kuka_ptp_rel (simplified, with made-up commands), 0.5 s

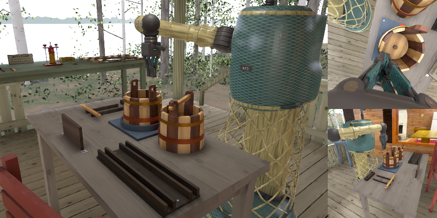R joints 113 71 76 131 -79 -90 -28, 539 -301 1026, 0 2 -100, 100 -4 0, 0. Torso joints 624. Base. Camera 1326 688 1271, -63 -71 -32, -75 66 1

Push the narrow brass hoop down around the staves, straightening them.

PTP_REL {A1 1.19, A2 5.15, A3 -1.17, A4 -10.05, A5 1.85, A6 -0.14, A7 -15.15}
